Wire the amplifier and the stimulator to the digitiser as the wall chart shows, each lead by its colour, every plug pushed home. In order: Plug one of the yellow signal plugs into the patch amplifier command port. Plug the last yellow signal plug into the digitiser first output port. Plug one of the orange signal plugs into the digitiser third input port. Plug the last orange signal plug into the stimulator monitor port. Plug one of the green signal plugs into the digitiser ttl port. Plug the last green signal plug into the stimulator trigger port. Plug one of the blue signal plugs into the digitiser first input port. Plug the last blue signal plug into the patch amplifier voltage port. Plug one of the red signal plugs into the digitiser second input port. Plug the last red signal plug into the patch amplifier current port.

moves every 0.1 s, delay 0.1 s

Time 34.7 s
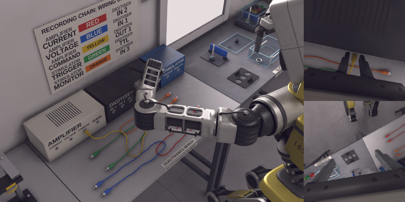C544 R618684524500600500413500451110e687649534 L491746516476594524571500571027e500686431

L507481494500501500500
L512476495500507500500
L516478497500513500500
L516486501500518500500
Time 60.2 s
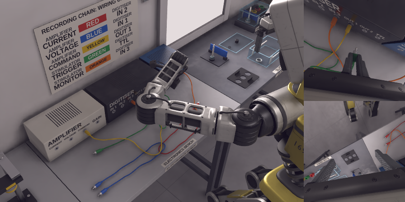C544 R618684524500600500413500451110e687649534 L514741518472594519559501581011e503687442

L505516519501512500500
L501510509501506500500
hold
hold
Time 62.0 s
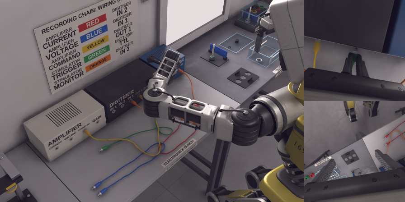C544 R619684523500600500413500451110e687649534 L510747532477595523571500571011e507689450

L490500509
L491502508
hold
hold
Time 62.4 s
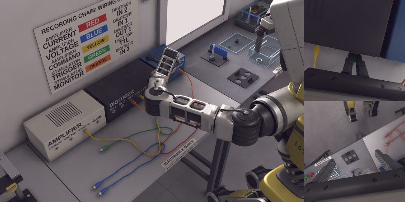C544 R619684523500600500413500451110e687649534 L508746534477595523571500571011e508689451

hold
hold
hold
hold
L498502502e499498498
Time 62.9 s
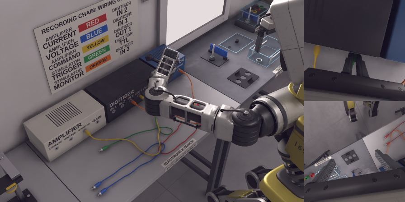C544 R619684523500600500413500451110e687649534 L508746534477595523571500571011e508689451

L500502499e498497497
L501502499
hold
hold
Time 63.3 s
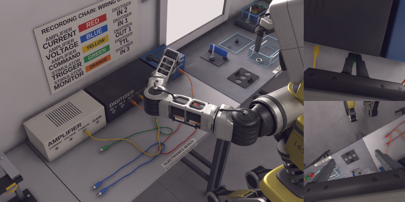C544 R618684524500600500413500451110e687649534 L508746534476594524571500571011e507688450

hold
L501502499499500500516
hold
hold
hold
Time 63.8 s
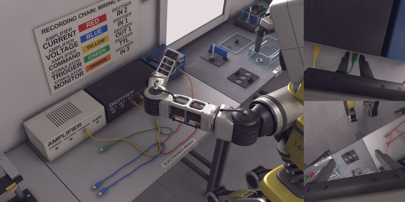C544 R618684524500600500413500451110e687649534 L508747533476594523571500571027e507689450

L502494498
L505486496
L503478488500497500500
L498474477500492500500
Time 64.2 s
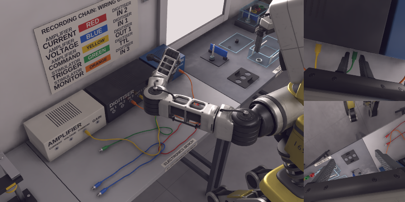C544 R618684524500600500413500451110e687649534 L510743532476594523570500571027e506686448

L489478467500486500500
L480487461500481500500
L473495458500478500500
L470498457499476500500
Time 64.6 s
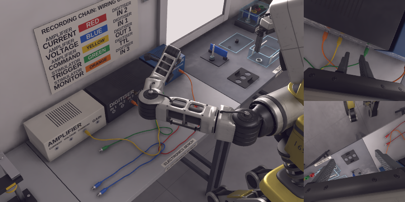C544 R618684524500600500413500451110e687649534 L504735517471594518553500585027e501684436

L470500457499476500500
L470500456499476500500
L469500455500475500500
L468499455500475500500e497497469
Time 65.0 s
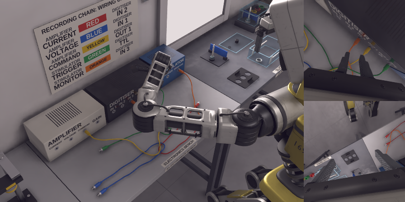C544 R618684524500600500413500451110e687649534 L491735499467594506519500598027e498684422

L468500454499475500500e498496470
L467501453499474501500
L467504453500474501500
L467506453500474500500
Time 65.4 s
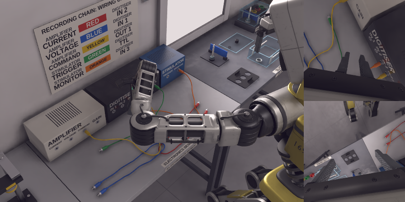C544 R618684524500600500413500451110e687649534 L477735479466594493481500598027e498683409

L469510456500475500500
L473512461499478500500
L478511468499482500500
L484509476500487500500
